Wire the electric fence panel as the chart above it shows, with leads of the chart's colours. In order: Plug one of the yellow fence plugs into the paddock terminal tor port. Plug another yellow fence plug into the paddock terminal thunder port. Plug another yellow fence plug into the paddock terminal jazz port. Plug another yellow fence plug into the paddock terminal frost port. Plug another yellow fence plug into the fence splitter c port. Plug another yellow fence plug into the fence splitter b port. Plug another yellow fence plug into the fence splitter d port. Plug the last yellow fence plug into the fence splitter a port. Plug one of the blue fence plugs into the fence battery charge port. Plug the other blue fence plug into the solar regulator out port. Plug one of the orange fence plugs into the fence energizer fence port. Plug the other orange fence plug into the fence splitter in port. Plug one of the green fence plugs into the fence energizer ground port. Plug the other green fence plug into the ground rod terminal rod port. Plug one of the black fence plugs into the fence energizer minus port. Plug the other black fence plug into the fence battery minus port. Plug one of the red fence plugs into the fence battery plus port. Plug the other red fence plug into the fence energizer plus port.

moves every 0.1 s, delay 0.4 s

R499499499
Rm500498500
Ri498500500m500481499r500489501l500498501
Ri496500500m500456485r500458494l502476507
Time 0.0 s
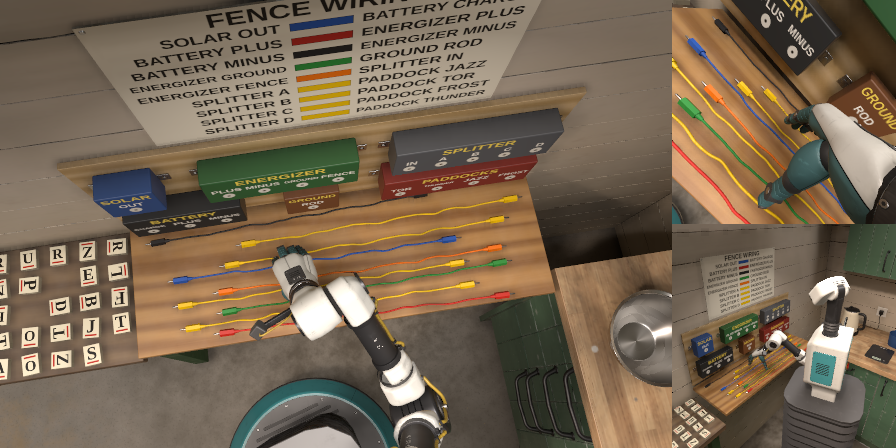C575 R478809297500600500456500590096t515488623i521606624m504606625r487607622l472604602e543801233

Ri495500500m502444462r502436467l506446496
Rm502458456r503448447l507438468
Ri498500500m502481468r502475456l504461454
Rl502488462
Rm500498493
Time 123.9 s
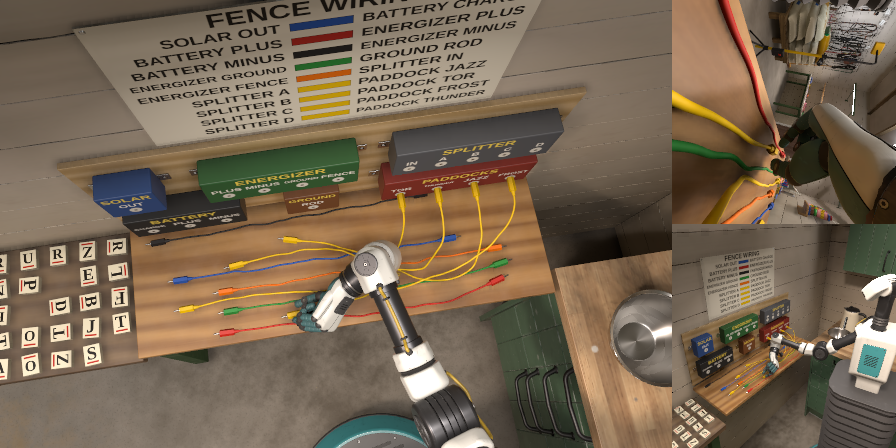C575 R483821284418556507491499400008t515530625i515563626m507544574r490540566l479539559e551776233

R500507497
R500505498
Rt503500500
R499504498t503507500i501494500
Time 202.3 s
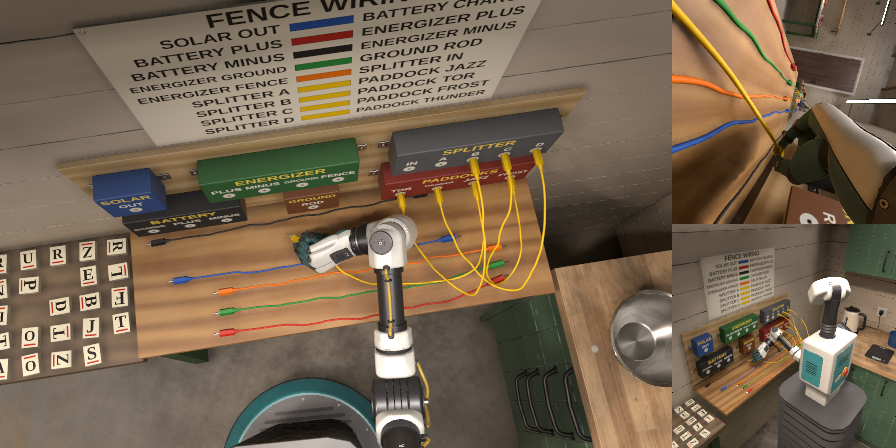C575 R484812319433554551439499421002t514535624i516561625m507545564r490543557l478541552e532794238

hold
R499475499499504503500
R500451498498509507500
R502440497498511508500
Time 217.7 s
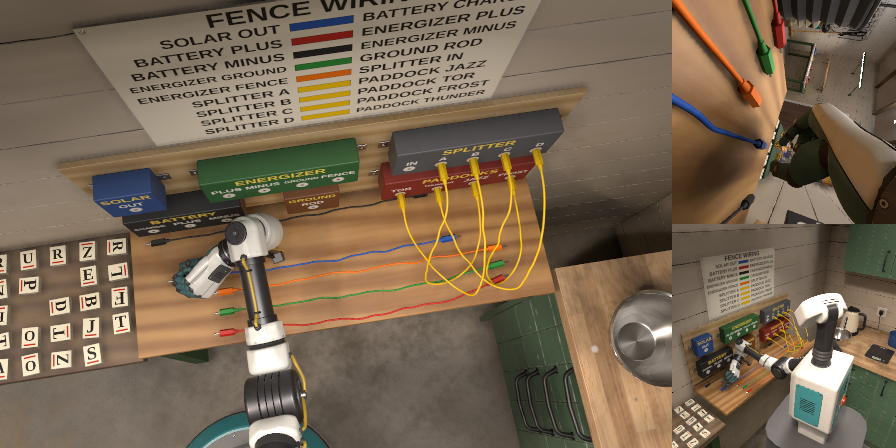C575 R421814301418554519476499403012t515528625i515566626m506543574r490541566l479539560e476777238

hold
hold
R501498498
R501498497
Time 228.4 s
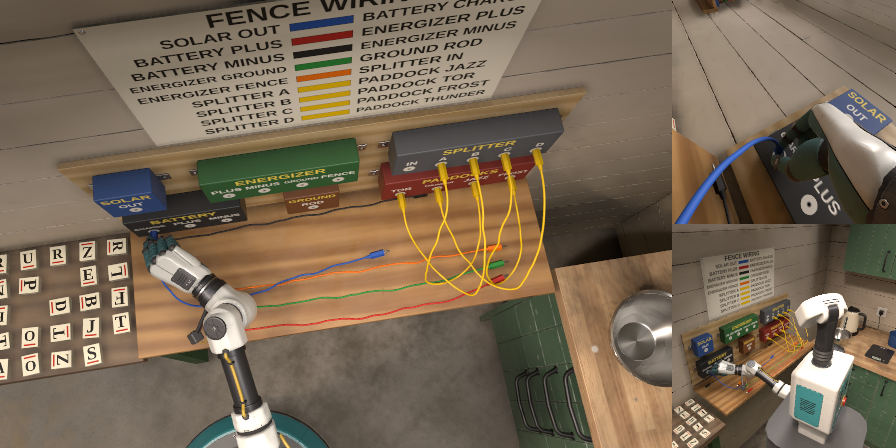C575 R410799314451544575435424502002t516536625i516560626m507545563r490543556l478542551e473802203

R499499499t500502500i500498500m500500499r499500500l500500501
Rt500499500i500501500r500501499l500501499
R499498500t500497500i500503500
Rt500495500i499505500
Rt500491500i500508499m500498503r500499504l500500502
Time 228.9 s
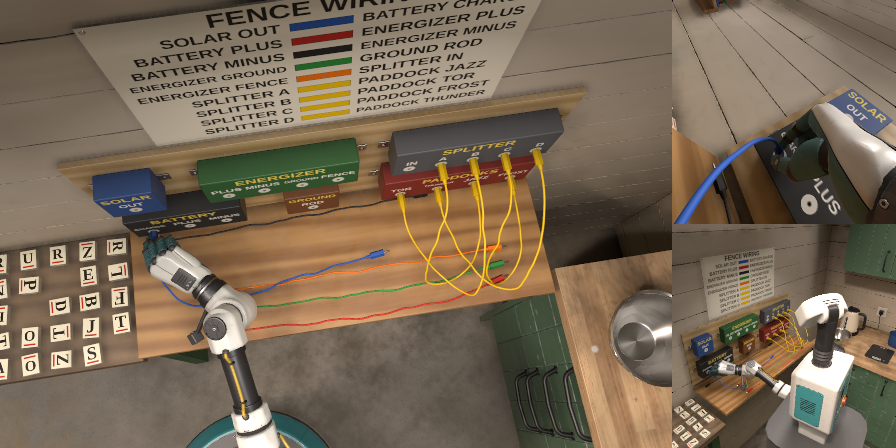C575 R410799314451544575435424502002t516536625i515561626m507544565r490542558l479541552e473802203

R501498497t499495499i499503499m499499507l500498505
R509493488500501499500i500500499m499501506l500499503
R519489480499502498500i500498500m500500503r500498504l501497504
R531486480499505496500m500500502r500498504l501499504
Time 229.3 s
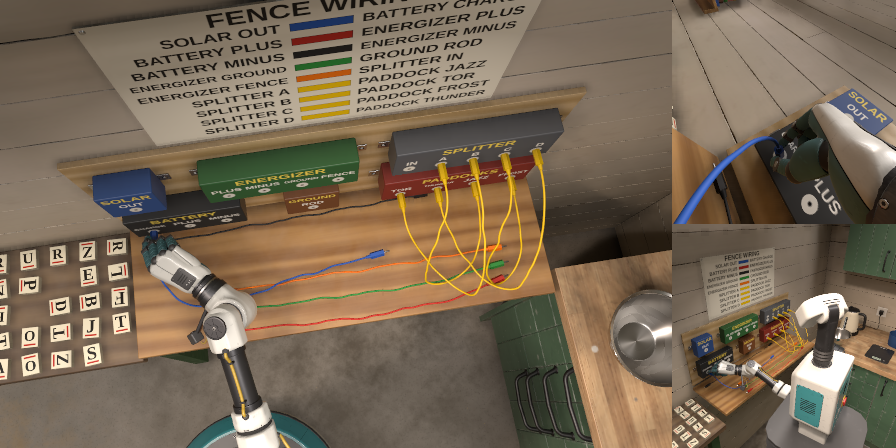C575 R410800315451544575435424502009t516531625i515566626m507544564r490542557l478542552e473801203

R541486485499507493500m500500502r500499504
R547488490499509490500m500501504
R550490492498510489500r500500502l500500501
R550492493498511489500m500500502r500500501
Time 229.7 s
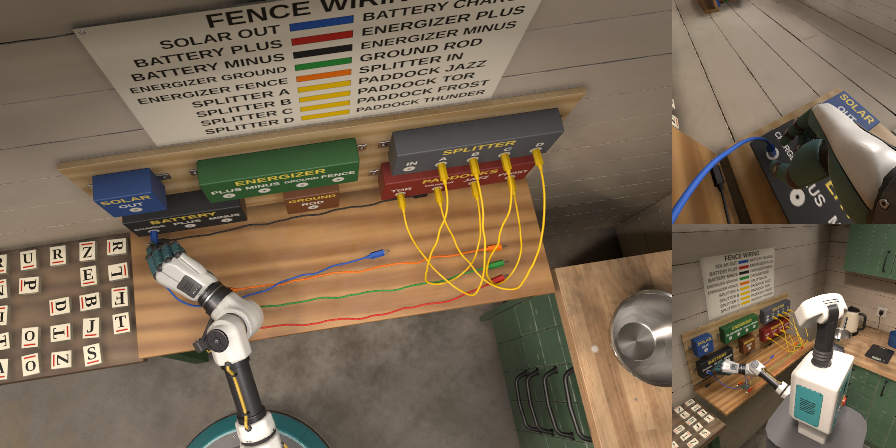C575 R418796309455546576433426505012t515528624i515567625m506543570r490540563l479539557e477804196

R551493494498511489500m500500502
R551495494498511488500
R552497494498512488500
R551498494498512488500
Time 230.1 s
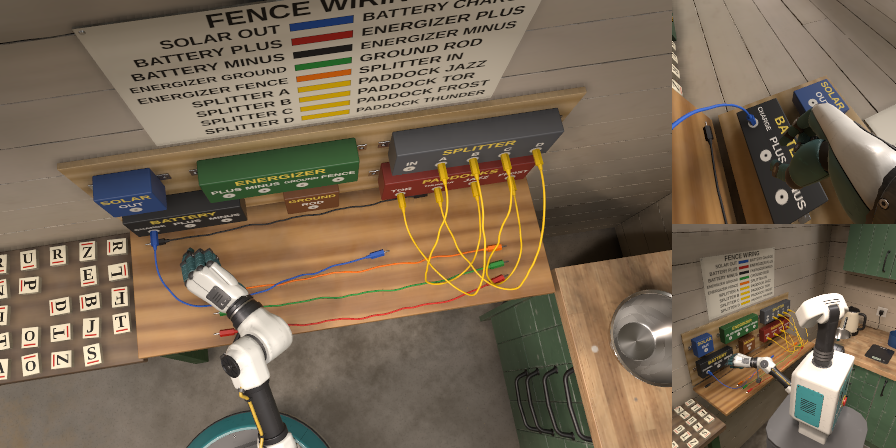C575 R440793306474553580424437517012t515528624i515566625m507544573r490540566l479539559e489806191

R551499494498511488500
R550502494498511488500
R550504495498512489500
R549509495498512489500
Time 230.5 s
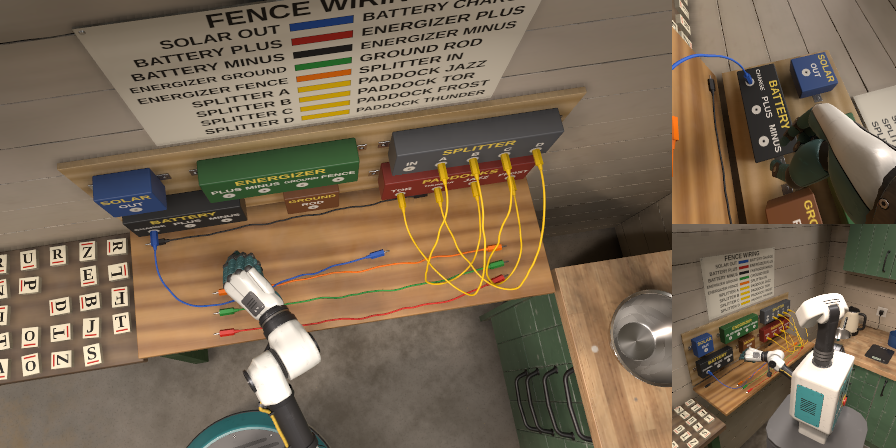C575 R463792304496558581418451531012t515528624i515566625m507544574r490540566l478539559e506803188

R547514496498511488500
R545519497498511488500
R543523499498512488500
R540525501498512488500
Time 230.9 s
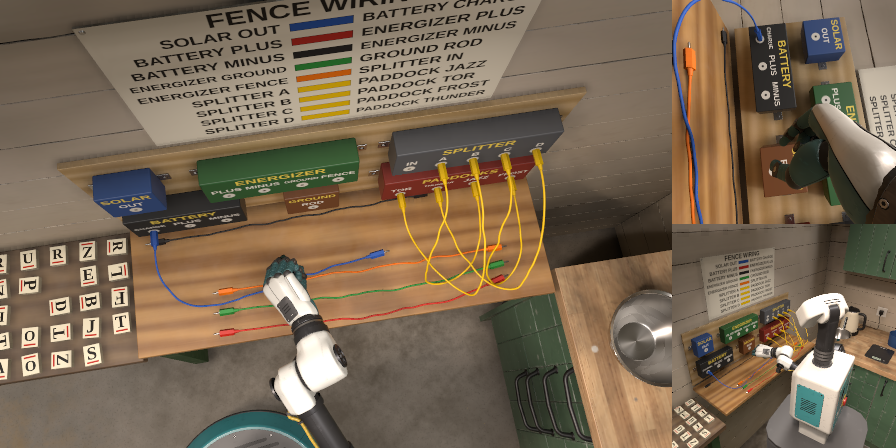C575 R485794302518559578418465545012t515528624i515566625m507544575r490540566l478539559e526795185

R538525505498511488500
R534523513498511488500
R530520521498511488500
R526516529497511489500
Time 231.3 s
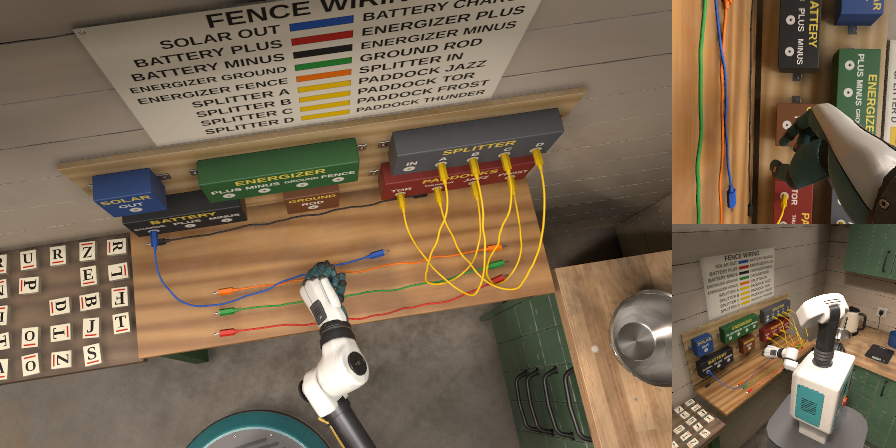C575 R505803302540556572422480559012t515528624i515566625m507544575r490540566l478539559e535789181

R522512532497510489500
R512506521499507493500
hold
R499498500
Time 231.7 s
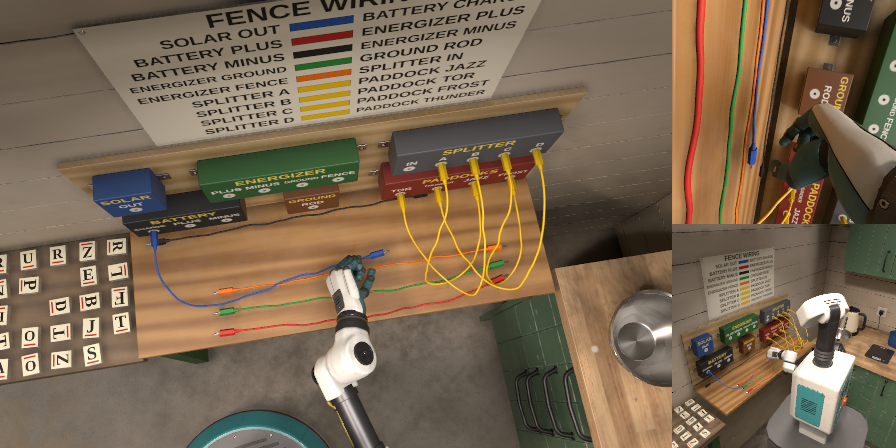C575 R521813312561549562431496572012t515528624i515566625m507544575r490540566l478539559e528794187

hold
R499498499
hold
hold
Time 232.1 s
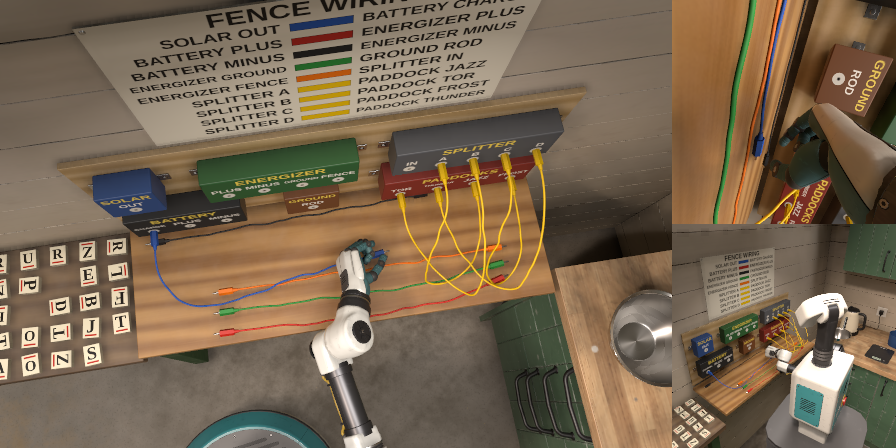C575 R523814315566547558434499575012t515528624i515566625m507544575r490540566l478539559e522796192

hold
R499499500
R499499501
hold
hold
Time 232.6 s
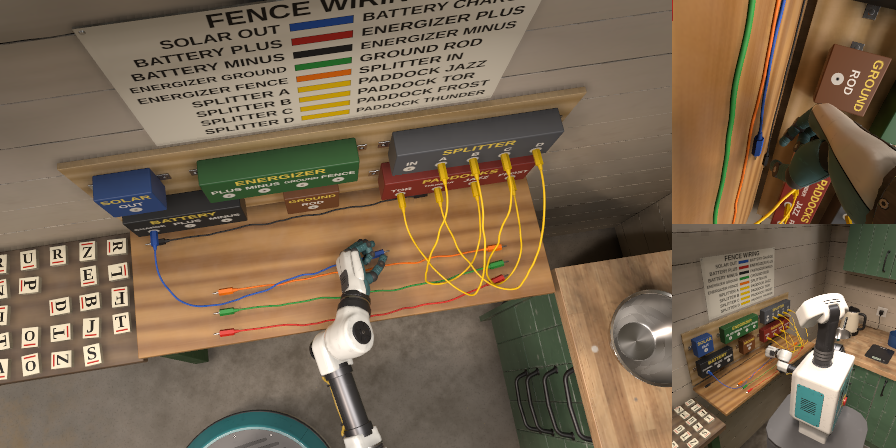C575 R523814315566547559434499575012t515528624i515566625m507544575r490540566l478539559e523796192

hold
R499506499
R499514499
R499515500
R499511501
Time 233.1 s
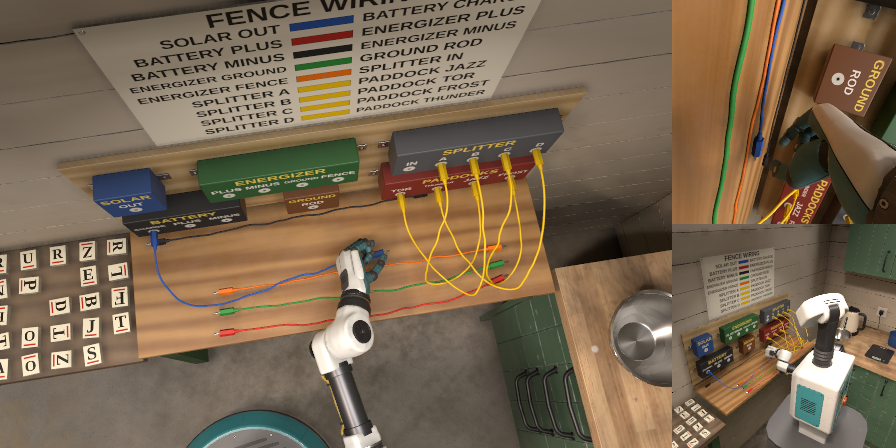C575 R523814316566547559434499575012t515528624i515566625m507544575r490540566l478539559e522796193

R498506503
R497503505
R498500503
R500501499
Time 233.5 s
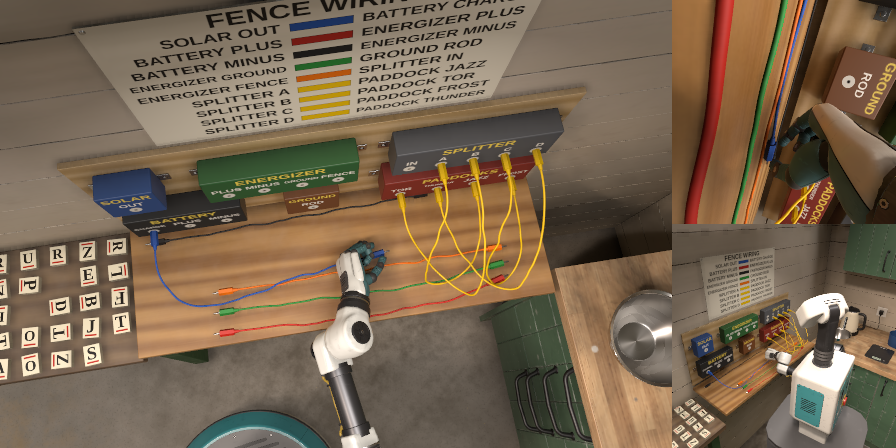C575 R523820316566547559434499575012t515528624i515566625m507544575r490540566l478539559e520797192

R500504497
R499506498
R499505499
Rt501499501
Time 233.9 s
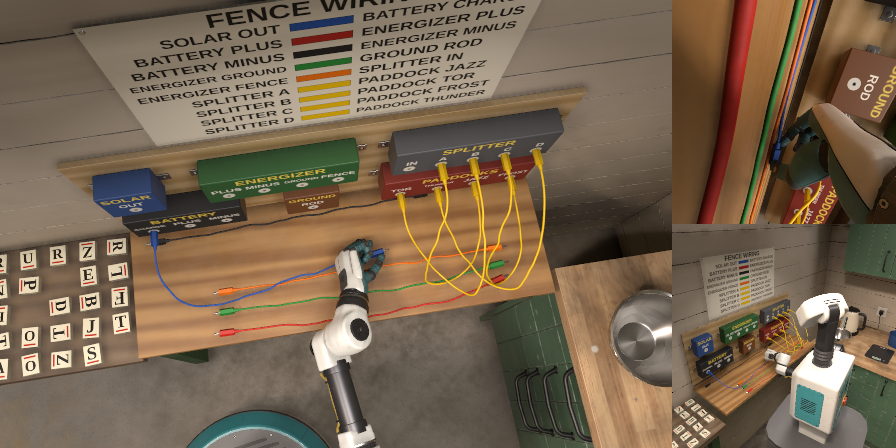C575 R522821317566547559434499575012t515528624i515566625m507544575r490540566l478539559e518798193

hold
Rt502503501i501495500
Rt502505500
Rt502506500i501494500
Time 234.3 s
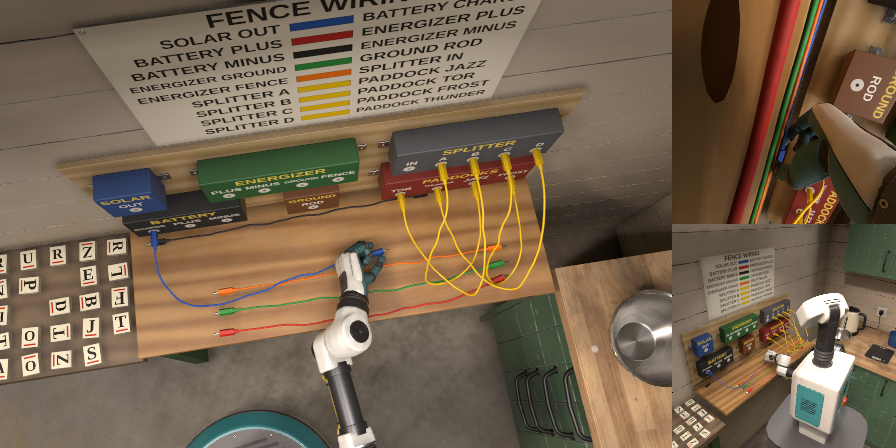C575 R522823316566546559434499575012t514528624i515566625m507544575r490540566l478539559e518798193

Rt502507500i501493500
Rt501506500i501492500
Rt501506500i501491499
Rt501507500i501489499
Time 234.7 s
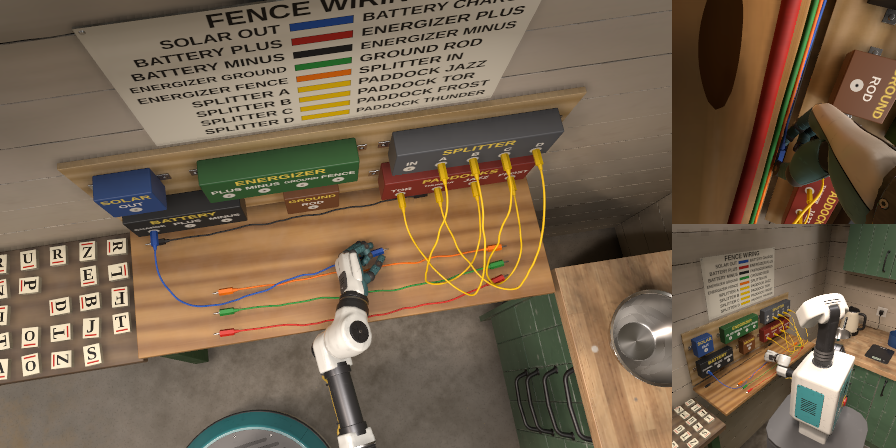C575 R522823317566546559434499575008t514531625i515565626m507544575r490540566l478539559e518798193

Rt502505498i502489497
R501503499t502512495i503483494m500500497r500501498l501500498
Rt503519492i504476490r500500497
Rt503521492i504476490m500500497l501500497
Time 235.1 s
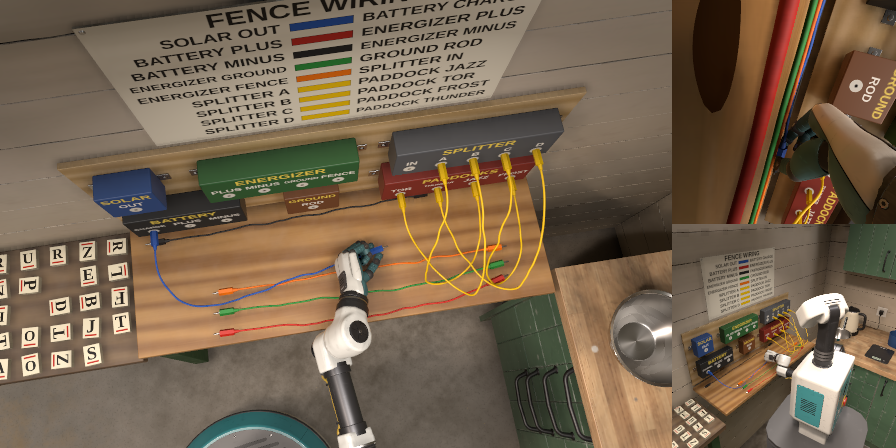C575 R522822317566546559434498575002t514535626i515561628m507544575r490540566l478539559e518798193

Rm500500497r500500497
Rm500500497r500500497l501500497
Rm500500497r500500497
Rm500500497r500500497l500500498
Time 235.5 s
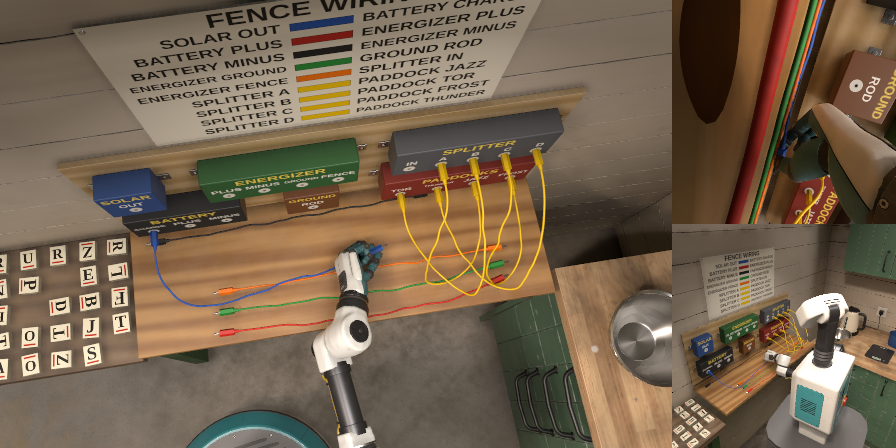C575 R522822317566546560434498575000t514537624i516559627m507544572r490540564l479539557e518798193

Ri494488494m500500497r500500497l500500498
Rt506507497i498499500m500500497l500501498
Rm500500497r500501498l500501498
Ri499499500m500500497
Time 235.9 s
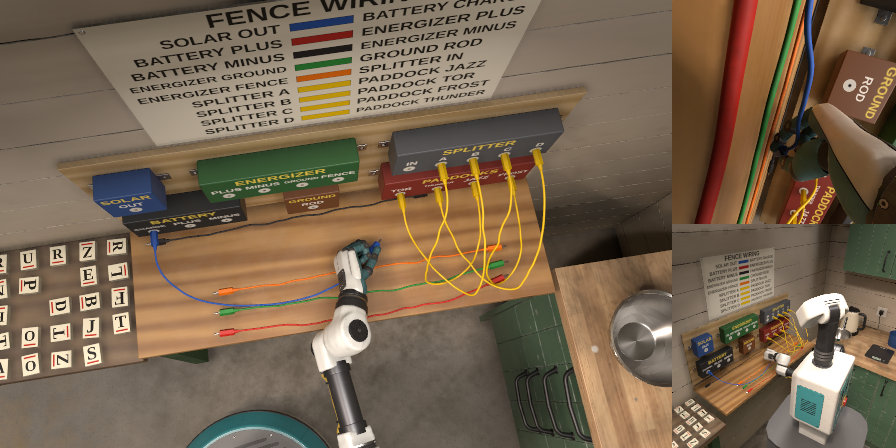C575 R522821317566546560434498575000t511549620i522540619m507544568r490540560l479539554e518798193

Ri500497499m500501498l500501499
Rm500501498r499501499
Rl500501499
Rt506506498r499501499l500501499
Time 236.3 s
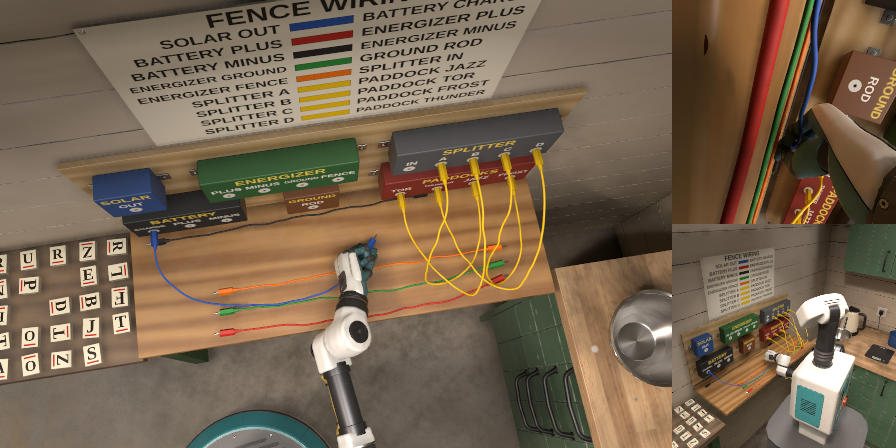C575 R522822316566546559434499575000t510550619i519540619m507544564r491541558l479540552e518798193

Rr500501499
R501503498t506502499i499501500m500500501r500501500l500500501
R501500498t505489503i497513504m500499505r500499504l501499503
R501498498t504476505i495527506m500499510r500498508l501498507
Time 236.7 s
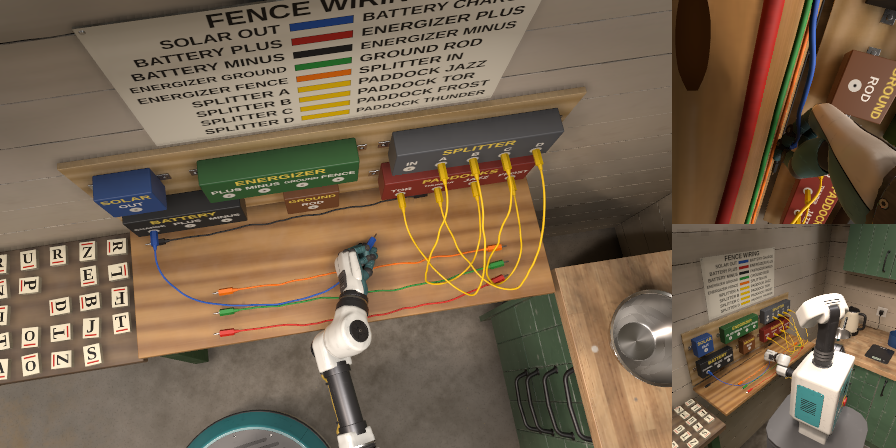C575 R522822317566546559434499575000t511551619i520539619m507545562r490542557l478541551e518798193

R500498500t505473505i496531506r500499505l500499504
Ri496530506m500500507r500500503l500499502
Rm500500502r500500502l500500502
Ri499503500m500500502
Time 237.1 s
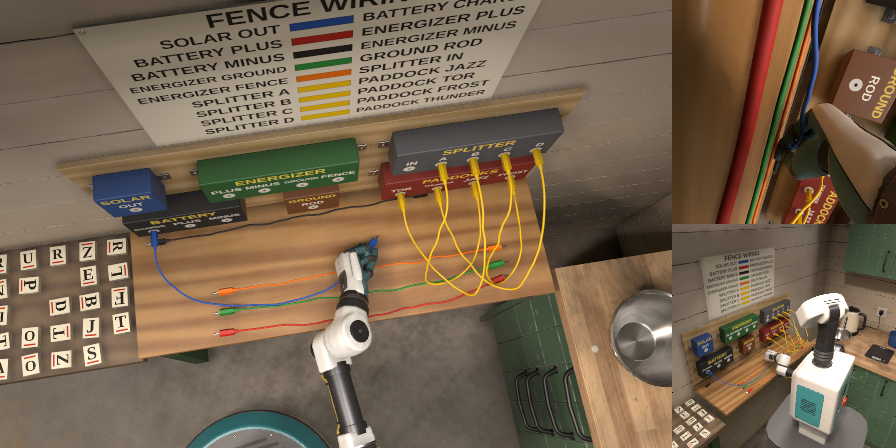C575 R523822316566547559434499575000t509542621i518549621m507544569r490540562l479540556e519798193

Rr500500502
Rr500500502l500500501
hold
hold
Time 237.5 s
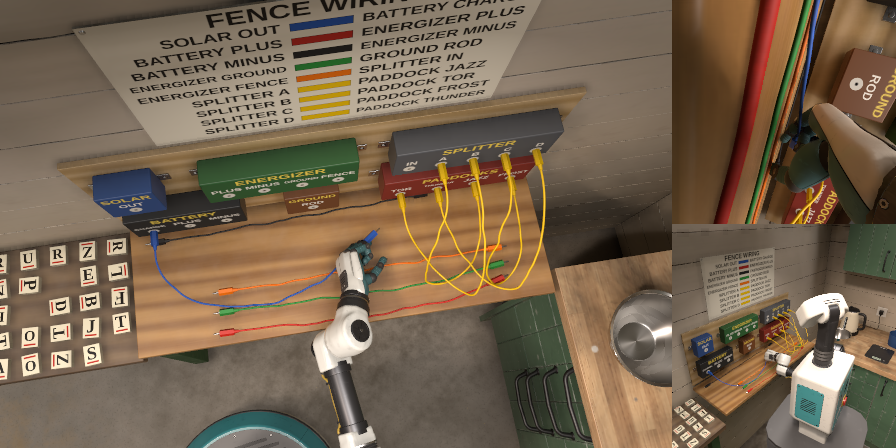C575 R523822317566547559434499575020t515523624i515572625m507544574r490540564l478540558e518798193

R499495499t500492500i500507500l501499501
R499492499t500484500i500515500
hold
R500496500499500501500i500509500
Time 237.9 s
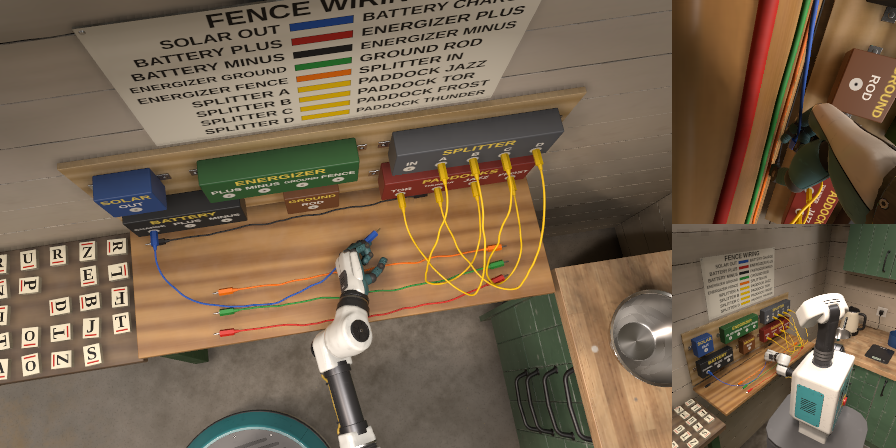C575 R523822317566547559434499575021t515522624i515572625m507544574r490540566l478540559e518798193

R500497500495500505500
R501495500492500510500
R500496500489500513500
R500496499489500513500
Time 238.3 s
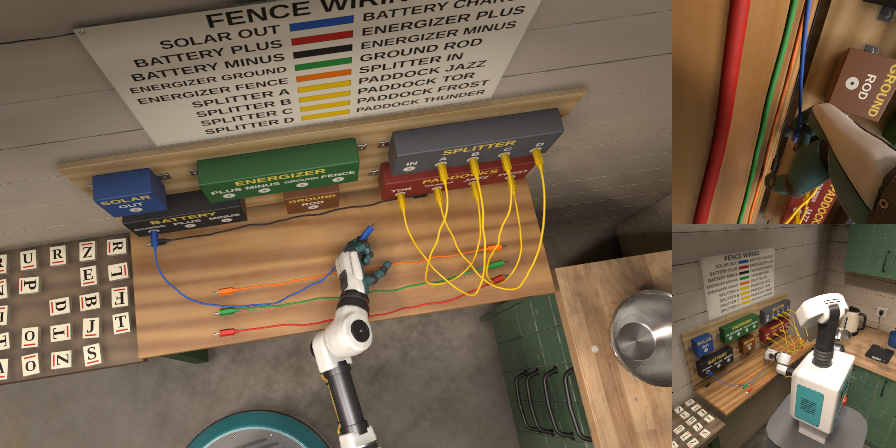C575 R523820316566548558434499575043t515507624i515586625m507544574r490540566l479539560e519797193

R500496499489499513500
R500496499489499513500
R499494499490500512500
R499493498491500511500
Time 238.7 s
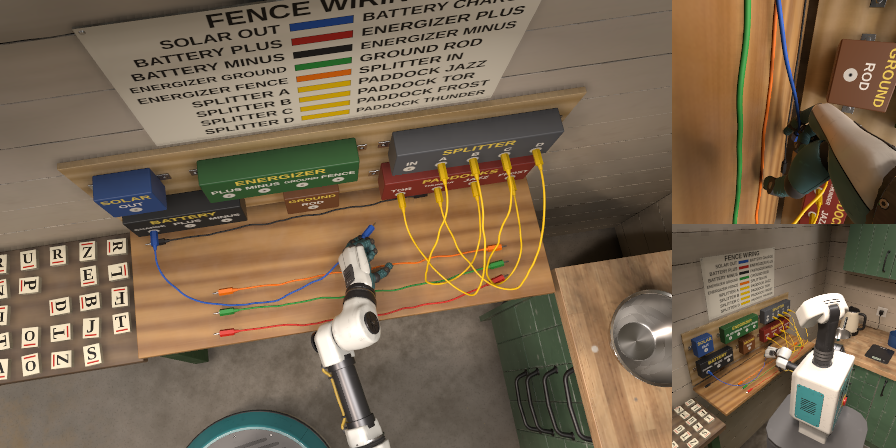C575 R523820316557565550434499575044t515506624i515587625m507544574r490540566l479539560e524794197

R498491498492500510500
R497489497493500508500
R494487495496500505500
R493484494498500502500
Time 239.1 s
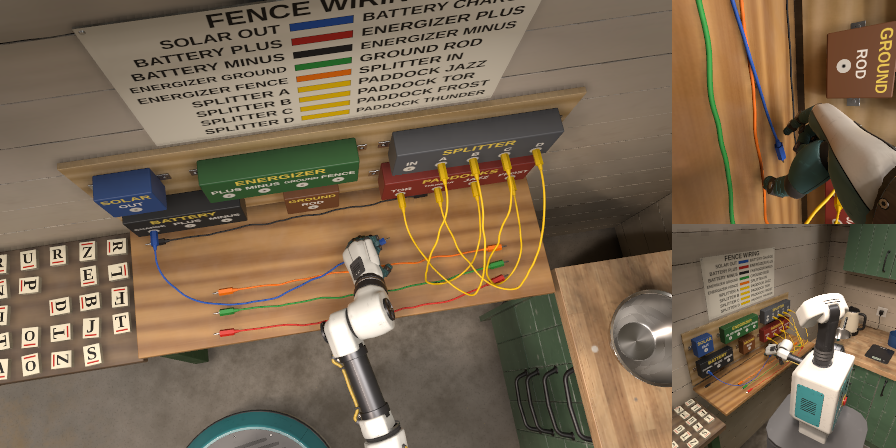C575 R523819316544580540434499575044t515506624i515587625m507544574r490540566l479539560e531788202

R492482493499500501500
R492482493
R495488495
hold
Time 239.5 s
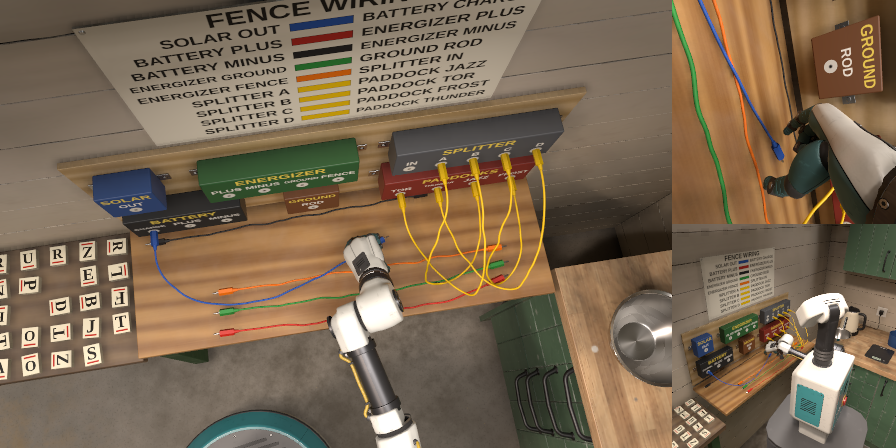C575 R521814314538586534434499575044t515506624i515587625m507544574r490540566l479539560e535783203

R499498500
hold
hold
hold
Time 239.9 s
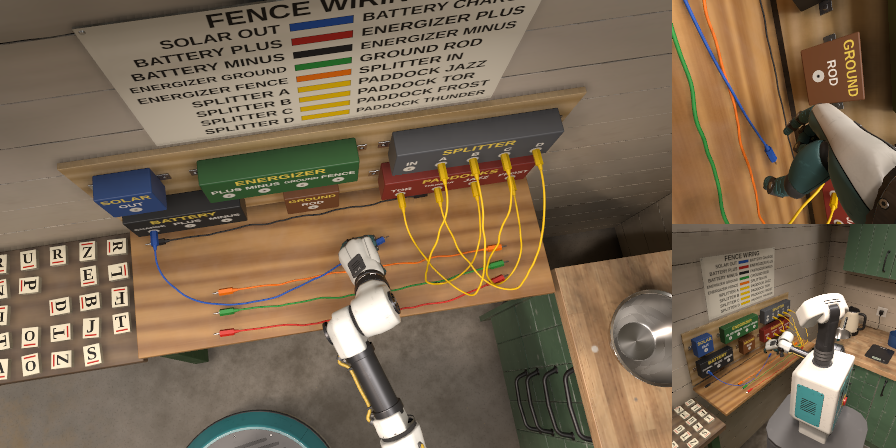C575 R519810312537587534434499575044t515506624i515587625m507544574r490540566l479539560e538782203

R500501503505498495500t500513500i500488500
R502504507509496490500
R503507509511495488500t500512500i500489500
R504506510512495488500t500509500i500488500
R504506510513495488500t500508500i500494500
